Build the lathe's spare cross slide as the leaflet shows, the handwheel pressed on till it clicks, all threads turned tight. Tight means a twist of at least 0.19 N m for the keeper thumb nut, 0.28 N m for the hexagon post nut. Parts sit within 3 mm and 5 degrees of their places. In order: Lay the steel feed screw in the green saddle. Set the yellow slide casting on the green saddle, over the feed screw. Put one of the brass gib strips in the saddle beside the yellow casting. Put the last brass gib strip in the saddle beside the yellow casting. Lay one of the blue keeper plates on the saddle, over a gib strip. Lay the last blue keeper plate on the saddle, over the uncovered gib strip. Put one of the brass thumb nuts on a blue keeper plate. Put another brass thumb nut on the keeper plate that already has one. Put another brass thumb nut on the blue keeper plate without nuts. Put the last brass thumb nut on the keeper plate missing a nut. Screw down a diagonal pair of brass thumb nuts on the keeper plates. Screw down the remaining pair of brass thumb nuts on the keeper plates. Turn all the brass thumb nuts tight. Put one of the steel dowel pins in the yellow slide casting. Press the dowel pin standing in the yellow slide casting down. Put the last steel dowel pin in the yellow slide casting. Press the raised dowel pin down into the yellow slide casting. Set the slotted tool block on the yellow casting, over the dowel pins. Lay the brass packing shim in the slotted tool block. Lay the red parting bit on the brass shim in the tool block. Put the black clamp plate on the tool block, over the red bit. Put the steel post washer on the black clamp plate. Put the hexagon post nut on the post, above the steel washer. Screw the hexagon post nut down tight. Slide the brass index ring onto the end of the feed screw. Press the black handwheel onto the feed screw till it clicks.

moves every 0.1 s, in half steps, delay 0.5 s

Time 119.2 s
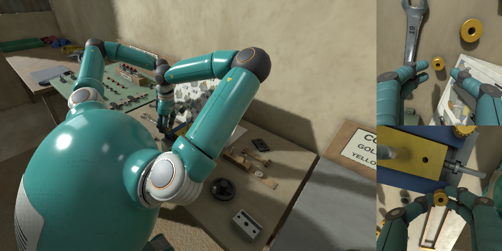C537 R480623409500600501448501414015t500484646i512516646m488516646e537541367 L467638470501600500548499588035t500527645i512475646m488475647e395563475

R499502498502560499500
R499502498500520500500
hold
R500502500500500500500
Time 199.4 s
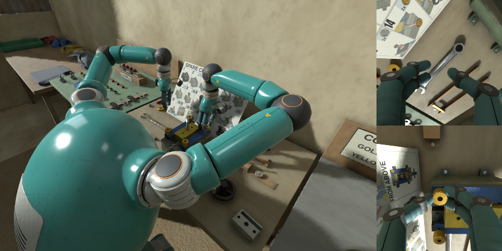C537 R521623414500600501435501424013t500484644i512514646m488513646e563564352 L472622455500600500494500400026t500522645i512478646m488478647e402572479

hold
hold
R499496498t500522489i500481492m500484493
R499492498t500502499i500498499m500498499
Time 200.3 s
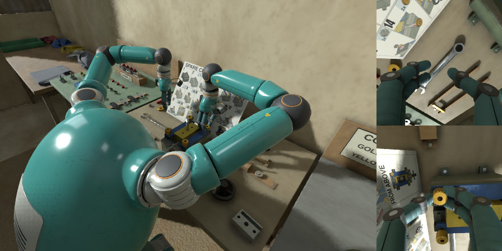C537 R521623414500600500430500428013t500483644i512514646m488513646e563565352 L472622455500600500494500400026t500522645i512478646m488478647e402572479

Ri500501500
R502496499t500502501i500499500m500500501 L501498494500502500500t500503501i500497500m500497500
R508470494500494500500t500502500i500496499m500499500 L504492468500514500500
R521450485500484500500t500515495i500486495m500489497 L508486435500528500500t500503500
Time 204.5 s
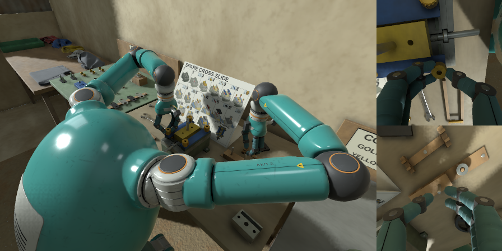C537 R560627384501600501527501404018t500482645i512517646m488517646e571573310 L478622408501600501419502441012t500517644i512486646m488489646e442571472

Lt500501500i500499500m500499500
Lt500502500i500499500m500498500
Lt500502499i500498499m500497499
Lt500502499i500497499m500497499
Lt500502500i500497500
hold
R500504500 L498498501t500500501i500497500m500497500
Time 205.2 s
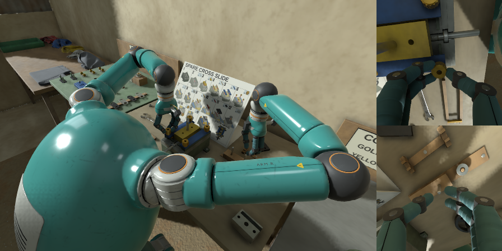C537 R560627384501600501527501404018t500482645i512517646m488517646e571573310 L478622408501600501420502440015t500519645i512485647m488488646e442570472

R501520502 L498482501i500497500m500495500
R501538502 L500466500t500500501m500495501
R501542502 L500460500
R500534500 L500464500
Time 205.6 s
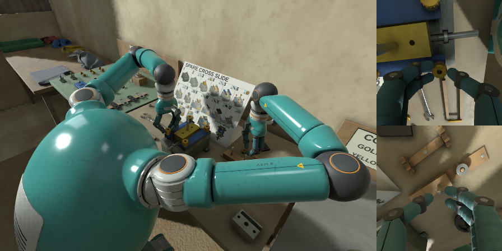C537 R560627384501600501527501404018t500482645i512517646m488517646e571573310 L478621408501600501420502440020t500521644i512483646m488484646e442570471

R500518500 L501480502t500501500i500499500
R500506500 L500494500
hold
L500500500
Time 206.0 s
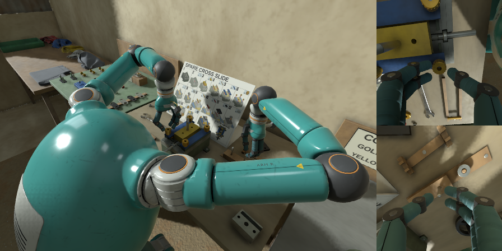C537 R560631385501600501527500404018t500482645i512517646m488517646e572574311 L478618408501600501420501440025t500522645i512479646m488480646e441568471

Rt500503500i500497500m500497500
Rt500504500i500496500m500496500
Rt500504500
Rt500504500i500496500m500496500
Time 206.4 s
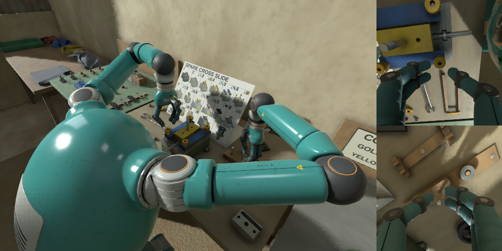C537 R560636385501600501527501404018t500482645i512517646m488517646e572576311 L478613408501600501420501440027t500523645i512478646m488479647e441566470

Rt500504500i500496500m500496500
Rt500504500i500496500m500496500
Rt500504500i500496500m500496500
Rt500504500i500496500m500496500
Rt500499500i500496500m500501500
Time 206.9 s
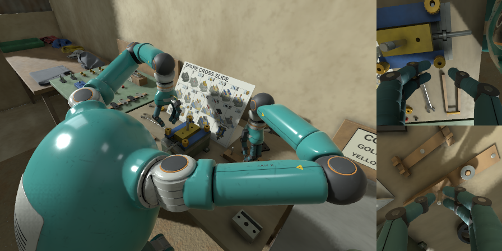C537 R560636385501600501527501404010t500486645i512513646m488513646e572576311 L478613408501600501420501440027t500523645i512478646m488479647e441566470

Rt500501500i500498500m500499500
Rt500503498i500499499m500497498
Rt500505498i500499499m500496498
R500494500m500495498 L498500504
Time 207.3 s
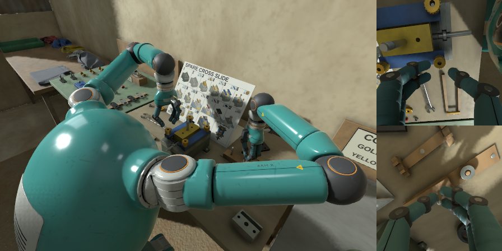C537 R560636385501600501527501404002t500490645i512509646m488510647e572576311 L478613408501600501420501440027t500523645i512478646m488479647e441566470

R498468501498498501500m500496499 L491500529
R492436503500496500500 L481500558e435508530
R475420516500488500500 L471500586
R457416526500478500500m500495498 L464500600
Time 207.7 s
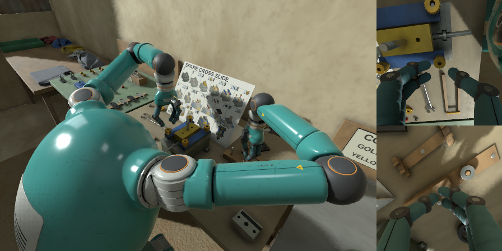C537 R560636385501600501527501404001t500490645i512506646m488510647e572576311 L478613408501600501420501440027t500523645i512478646m488479647e441566470

R441428535500468500500e494466554 L463500606
R432440542497460500500e495472565 L463500606498500501500
R424450545497456500500e492478577 L470500591
R420456550500456500500e487480581 L476502572
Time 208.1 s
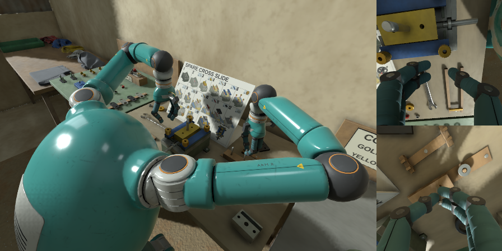C537 R559626385501600501529501404000t500492645i512506645m488510647e572574311 L475613417501600501420501440027t500523645i512478646m488479647e434567474

R420458550500456500500e481478583 L487500539
R419458549500454500500e473476586
R419458549501454502500e468476582
R420458550500456503500e460464574
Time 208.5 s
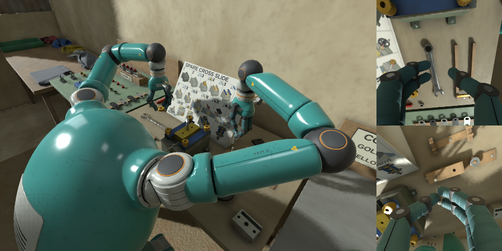C537 R545611393501600500553500415000t500492645i512506645m488510647e570568322 L467613439500600500420500440027t500523645i512478646m488479647e409571479

R420458550500456500500e450454568 L500500500
R421466547500456500500e449466566
R438502537501466502500
R458544528501476502500
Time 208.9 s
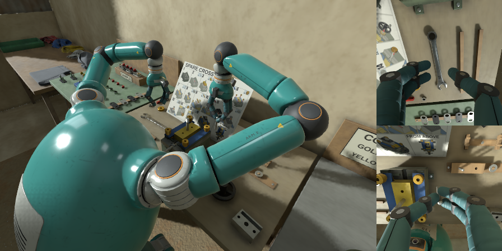C537 R527602404501600500579499438000t500492645i512506645m488510647e566563341 L464613446500600500420500440027t500523645i512478646m488479647e400573479

R481568514501488502500
R494570502
R499542498500500500500
R500512500
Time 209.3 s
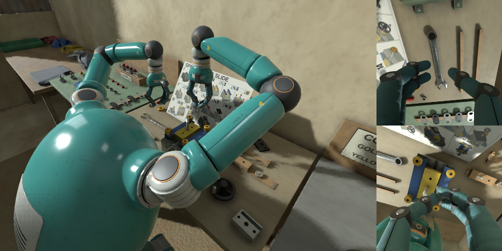C537 R509594415501600500595500468000t500492645i512506645m488510647e555555357 L464613446500600501420500440027t500523645i512478646m488479647e400573479

hold
hold
hold
R501504502498500497500
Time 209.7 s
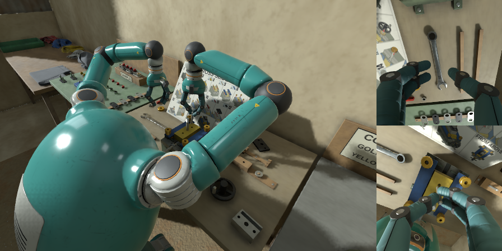C537 R505608417500600500597500475000t500492645i512506645m488510647e555561363 L464613446500600501420500440027t500523645i512478646m488479647e400573479

R500506503493500493500
R497508502491500491500
R497508502493500493500
R498508501
R500508500499500498500
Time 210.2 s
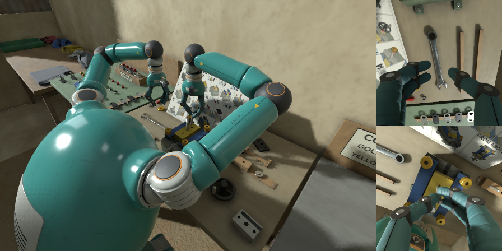C537 R505608417500600500597500475000t500492645i512506645m488510647e555562363 L464613446500600501420500440027t500523645i512478646m488479647e400573479

R502510499
R500508500
hold
R500504500
